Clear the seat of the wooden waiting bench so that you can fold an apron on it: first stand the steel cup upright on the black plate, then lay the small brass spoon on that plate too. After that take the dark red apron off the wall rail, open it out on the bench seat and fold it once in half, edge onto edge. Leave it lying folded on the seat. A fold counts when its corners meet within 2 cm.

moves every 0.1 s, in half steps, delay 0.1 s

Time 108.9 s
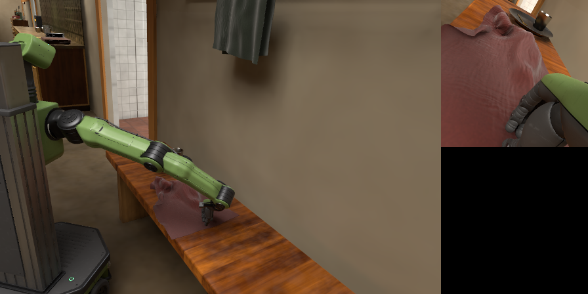C522 R503699521495600503475496597010t516536624i521560625m504561625r487561622e453619500

R549500456495504472500t498495501
R549500456496502471500t499495501
R549500456497502469500t500499500
R549500456497502469500t501502500
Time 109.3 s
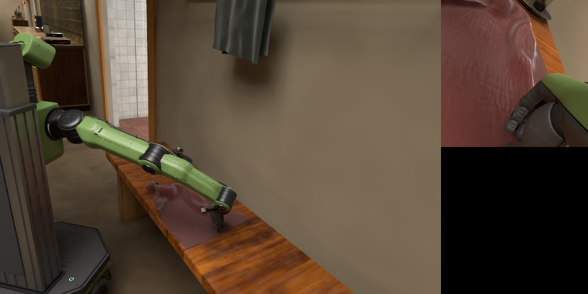C522 R513699513513599500477503597015t513531625i521560625m504561625r487561622e452620498

R549500456495502468500
R552500455494502467500t501502500
R548502458494504467500
R542502463494504469500
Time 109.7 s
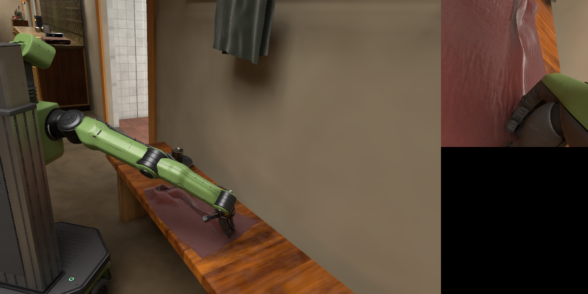C522 R524699504536593497480511597013t514532625i521560625m504561625r487561622e451624497

R533502472492502476500
R518502483495500487500
hold
R503500499i501500500
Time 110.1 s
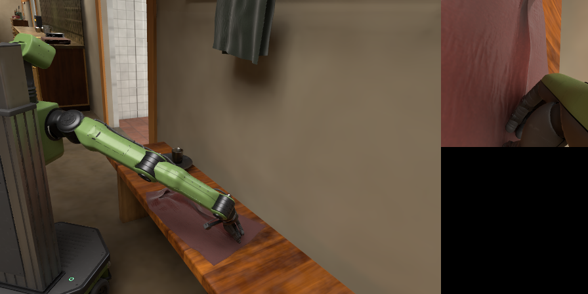C522 R532698498552585493484518597013t514533625i521560625m504561625r487561622e450626496

hold
R502502501500500500500
R500498500i500501500
R499480497499498504500
R499458497500496507500
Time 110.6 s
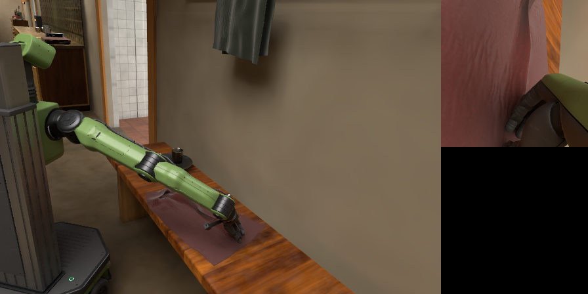C522 R532697497551586493484518597013t514533625i521561625m504561625r487561622e450625496

R498436499500494510500
R500426500500494510500
R502434501500496507500
R500454500499498504500
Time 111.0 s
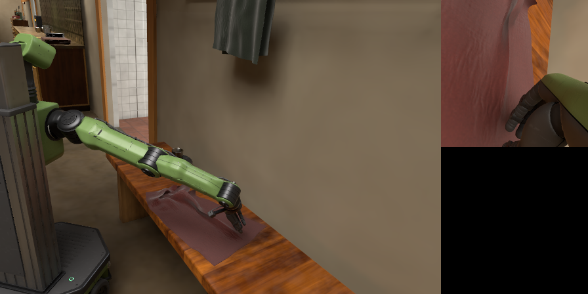C522 R532683497546589495479517596013t514533625i521561625m504561625r487561622e452621499

R498476499
hold
hold
hold
